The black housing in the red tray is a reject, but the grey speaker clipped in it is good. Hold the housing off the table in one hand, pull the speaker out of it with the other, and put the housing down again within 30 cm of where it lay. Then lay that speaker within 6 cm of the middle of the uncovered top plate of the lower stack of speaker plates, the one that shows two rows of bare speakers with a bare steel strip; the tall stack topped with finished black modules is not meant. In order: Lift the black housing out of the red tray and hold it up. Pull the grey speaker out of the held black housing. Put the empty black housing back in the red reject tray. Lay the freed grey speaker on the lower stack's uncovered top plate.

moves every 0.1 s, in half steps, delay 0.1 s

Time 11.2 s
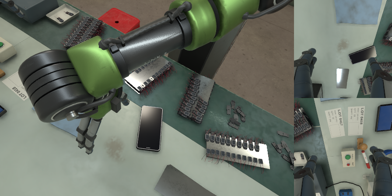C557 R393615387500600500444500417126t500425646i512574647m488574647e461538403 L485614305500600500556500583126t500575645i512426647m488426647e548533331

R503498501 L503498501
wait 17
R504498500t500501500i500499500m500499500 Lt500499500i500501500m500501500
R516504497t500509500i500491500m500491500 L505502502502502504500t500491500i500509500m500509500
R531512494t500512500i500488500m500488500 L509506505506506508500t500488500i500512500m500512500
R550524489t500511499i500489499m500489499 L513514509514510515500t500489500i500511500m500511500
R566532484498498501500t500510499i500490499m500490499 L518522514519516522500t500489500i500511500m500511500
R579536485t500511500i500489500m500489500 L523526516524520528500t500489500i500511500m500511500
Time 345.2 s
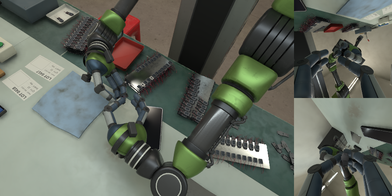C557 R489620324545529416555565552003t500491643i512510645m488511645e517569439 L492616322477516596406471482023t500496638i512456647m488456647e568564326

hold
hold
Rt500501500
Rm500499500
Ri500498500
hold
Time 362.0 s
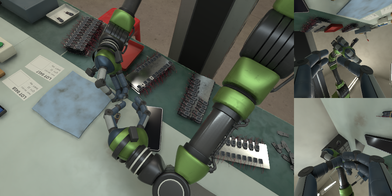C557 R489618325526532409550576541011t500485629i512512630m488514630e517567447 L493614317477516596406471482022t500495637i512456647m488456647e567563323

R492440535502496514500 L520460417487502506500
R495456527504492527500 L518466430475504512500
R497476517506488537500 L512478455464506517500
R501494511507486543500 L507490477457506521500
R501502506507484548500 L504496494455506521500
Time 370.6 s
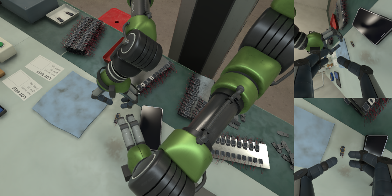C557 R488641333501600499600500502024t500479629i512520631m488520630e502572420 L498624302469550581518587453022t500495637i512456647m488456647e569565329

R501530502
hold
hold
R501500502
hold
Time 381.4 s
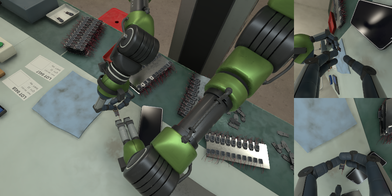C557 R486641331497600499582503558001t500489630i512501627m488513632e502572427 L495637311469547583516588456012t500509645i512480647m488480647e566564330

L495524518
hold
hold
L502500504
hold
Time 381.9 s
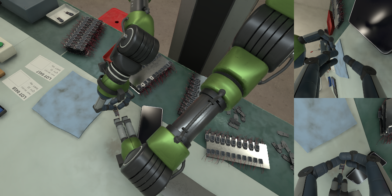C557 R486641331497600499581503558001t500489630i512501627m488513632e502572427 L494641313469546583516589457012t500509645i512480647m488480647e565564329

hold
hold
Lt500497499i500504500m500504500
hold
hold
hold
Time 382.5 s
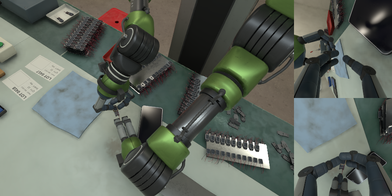C557 R486641331497600499582503558001t500489630i512501627m488513632e502572427 L494641314469546583516589457006t500506645i512483647m488483647e565564330

hold
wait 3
Rt500507496m500486490
hold
hold
L497498508503500501500
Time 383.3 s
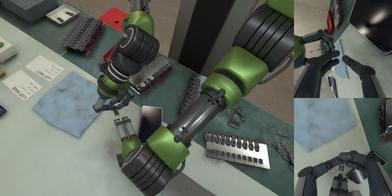C557 R486641331497600499582503558001t500488630i512500627m488512630e502572427 L494641314469546583516589457005t500506645i512484647m488484647e565564330

Rt500509495m500488494 L496498515505500502500
L492500521508500503500
L490500525509500505500
L491500527509500505500
L491500527509500505500
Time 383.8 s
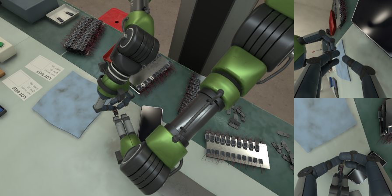C557 R486641331497600499582503558001t500488631i512500627m488511629e502572427 L492641317468541585514591461005t500506645i512484647m488484647e564564329

L491500527508500503500
Rt500510494m500489495 L491498524508500503500
L493498519m500498501
Lm500495502
R503496496 Lm500492503
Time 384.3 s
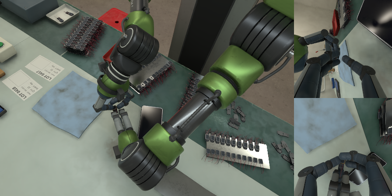C557 R486641332497600499582503558001t500488631i512500627m488512631e502572428 L491641321467536587512593466005t500506645i512484647m488486646e563563330

Lm500491503
Lm500493502
Rt500507495i500498499m500495499 Lm500501500
Ri500497499 Lm500505499
Rt500506496 Lm500506498
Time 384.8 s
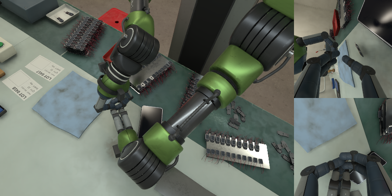C557 R486641331497600499582503558000t500494627i512501627m488503627e502572427 L490641321467536587512593466008t500506645i512484647m488480648e563564330

Rm500497500
hold
Rt500506496i500496499
L502498499
Rt500501499i500502501m500502501 L506492490
Rt500491501i500512503m500511502 L510484475
Rt500485502i500518503m500516503 L519472451
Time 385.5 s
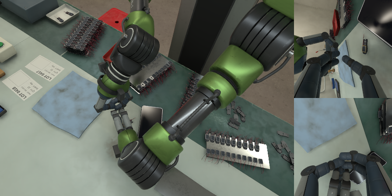C557 R486641331497600499582503558000t500494627i512502628m488503628e502572427 L491640321467536587512593466006t500506645i512484647m488483647e564563329

R501496502t500486502i500516502m500515502 L527460432
R499486503t500492501i500509501m500509501 L537452416500498500500
R495474504499502498500 L546448414500494500500
R495470504495508494500m500501500 L552454438499482498500
R495472504490516487500 L558462468499470498500
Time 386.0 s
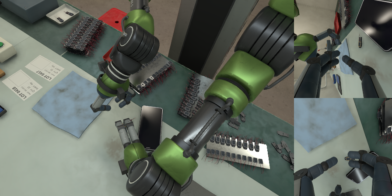C557 R486639331497600498582503557023t500479629i512519631m488519631e502572428 L497632306465536586513593466006t500506645i512484647m488483647e567563325

R497482504486524480500 L562472499499460498500
R501492502482530475500 L561476516499456498500
R501498502480534472500 L559480525499454498500
R500502500480536472500 L557482526499454498500
R500502500479536470500 L558484528499454498500
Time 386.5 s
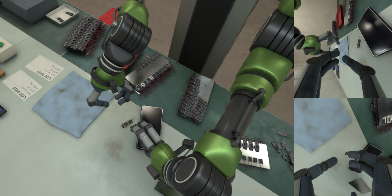C557 R486636331511599487591496542023t500479629i512519631m488519631e503571432 L508627306444538574524592470006t500506645i512484647m488483647e583571342

R502502499482536471500 L557484526499456498500
R503502501482538471500 L558484528499456498500
R503502501482538471500 L556484529499454498500
R503502501482538471500 L556484529499454498500
R503502501482538471500 L556482529499454498500
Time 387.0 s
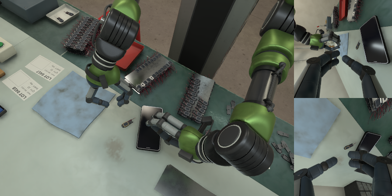C557 R486637331525592471596481520023t500479629i512519631m488519631e505571435 L518624310425540553533592478006t500506645i512484647m488483647e596572362

R503502501484538472500 L555482527497454499500
R502502499484540472500 L555482527497456499500
R502502499484540472500 L552484526497458499500
R503504501484540472500 L548484526499460498500
R503504501486540471500 L539488521500466500500
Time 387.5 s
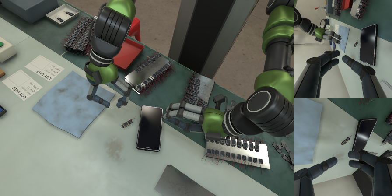C557 R487637330532582453593463498023t500479629i512519631m488519631e507570438 L529621315413542527540591487006t500506645i512484647m488483647e604568382

R504504500486540471500 L530490517500474500500
R504502498487540473500
R504504498489540472500
R504504500489540472500
R504504500489542472500
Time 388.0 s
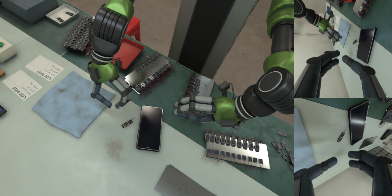C557 R488638329532571438580445478023t500479629i512519631m488519631e508569441 L533620317410542515541591493006t500506645i512484647m488483647e605565390

R504504500489542472500
R504502498491542471500
R504502498492540473500
R506502499492540473500
R506504499492542473500
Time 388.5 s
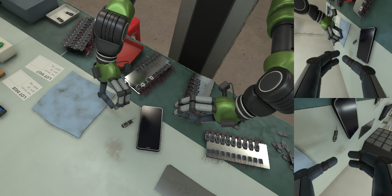C557 R488638329525561425559429462023t500479629i512519631m488519631e509569443 L533620317410542515541591493006t500506645i512484647m488483647e605565390

R506504499493542472500
R505504497493542472500
R505502497495542471500
R505502497495542471500
R505502497495542471500
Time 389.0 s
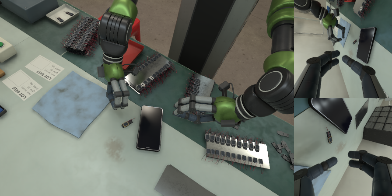C557 R489639328513554417532419452023t500479629i512519631m488519631e509568445 L533620317410542515541591493006t500506645i512484647m488483647e605565390

R506502499496542473500
R506502499498542472500
R505502497498542472500
R507502497498542472500
R507502497498542472500
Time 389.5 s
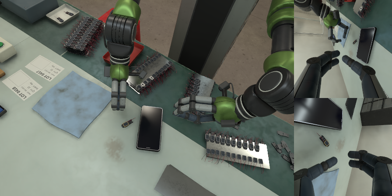C557 R490639327498551414501414448023t500479629i512519631m488519631e507568446 L533620317410542515541591493006t500506645i512484647m488483647e605565390

R507502497500542471500
R505502497500542471500
R505502496502542472500
R505500496502542472500
R506500495502540472500
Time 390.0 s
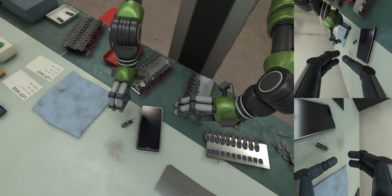C557 R490640327483553417471417453023t500479629i512519631m488519631e505568445 L533620317410542515541591493006t500506645i512484647m488483647e605565390

R505500497501528479500
hold
R503500501500506496500
hold
hold
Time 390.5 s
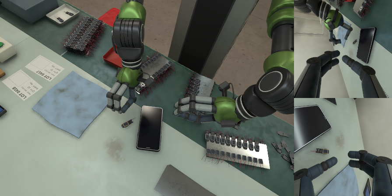C557 R491640326477556421455422458023t500479629i512519631m488519631e504569445 L533620317410542515541591493006t500506645i512484647m488483647e605565390

hold
R502500499501512493500
R503500496503526483500
R505500496504536476500
R505500496504540471500
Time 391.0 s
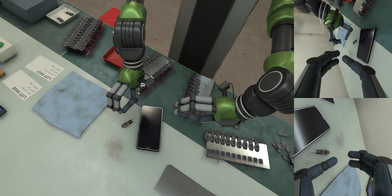C557 R491640326472559424446425462023t500479629i512519631m488519631e504569444 L533620317410542515541591493006t500506645i512484647m488483647e605565390

R505500496504542471500
R504500494506542471500
R504500494507542472500
R504500494509540472500
R505500496509540472500
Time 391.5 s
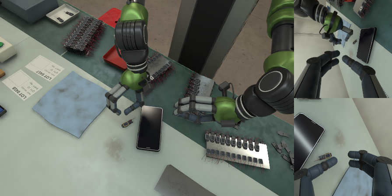C557 R492640325464568436424439478023t500479629i512519631m488519631e503570440 L533620317410542515541591493006t500506645i512484647m488483647e605565390

R505500496508540470500
R505500496508540470500
R505500496510540471500
R504500494510540471500
R504500494510540471500
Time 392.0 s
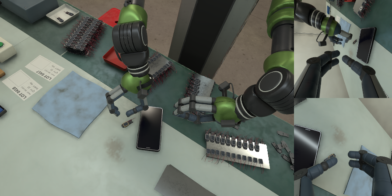C557 R492641324464579451410457498023t500479629i512519631m488519631e503571435 L533620317410542515541591493006t500506645i512484647m488483647e605565390

R502500495512540470500
R502500495512540470500
R502498495512540470500
R502500495512538470500
R504498494514538469500
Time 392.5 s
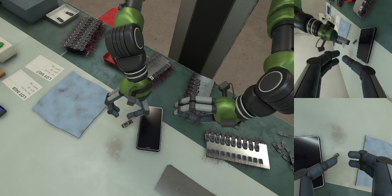C557 R493641324470589467405475520023t500479629i512519631m488519631e503572430 L533620317410542515541591493006t500506645i512484647m488483647e605565390

R502500495514538469500
R502500495517538470500
R502500495517536470500
R502500495516536468500
R502500495516536468500
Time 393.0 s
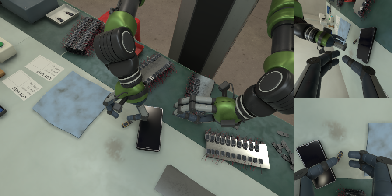C557 R494642323483597483410492542023t500479629i512519631m488519631e503572423 L533620317410542515541591493006t500506645i512484647m488483647e605565390

R500500496516536468500
R500502496517534470500
R500516496515530475500
R501530497511522481500
R499540498506514488500
